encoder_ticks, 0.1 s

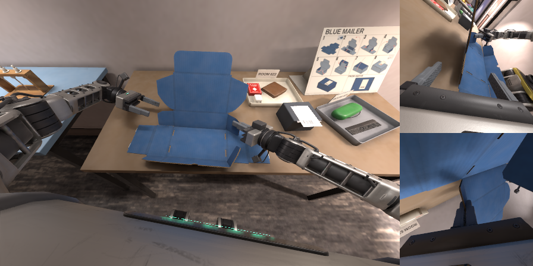R joints 31 51 -67 109 -1 -11 69, 473 -81 866, 66 67 -33, -62 74 27, 2. L joints 58 44 -77 37 154 -94 90, 489 279 881, -5 -95 -29, -90 -8 42, 110. Torso joints 423. Base. Head 9 55. Camera 111 11 1286, 57 9 -82, 16 -99 0
2406,2626,1285,3285,2034,1918,2836,2,2710,2553,1167,2467,3802,982,3069,110,423,0,0,2048,2150,2672

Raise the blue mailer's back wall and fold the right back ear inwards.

2408,2626,1282,3283,2033,1917,2833,0,2695,2559,1174,2518,3799,1025,3080,70,423,0,0,2048,2150,2671
